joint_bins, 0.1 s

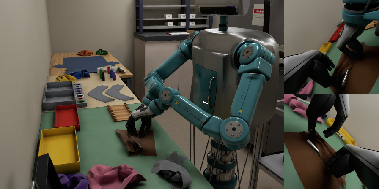R joints 49 21 -75 110 12 -88 72, 439 -32 23, 0 0 -100, 100 8 0, 2, tips 15 37 124, 21 54 126, 4 54 125. L joints 37 30 -52 118 23 -71 32, 463 66 72, 12 -7 -99, -86 50 -14, 30, tips 15 -24 124, 21 -70 125, 4 -69 125. Torso joints 340. Base. Camera 749 1102 589, -27 -91 -31, -96 28 0

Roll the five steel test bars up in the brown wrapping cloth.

128 128 128 128 128 128 128 0 128 129 128 128 127 128 128 126 128 128 128 128 128 128 128 128 81 128 128 128 128 128 128 128 128 128 128 128 128 128
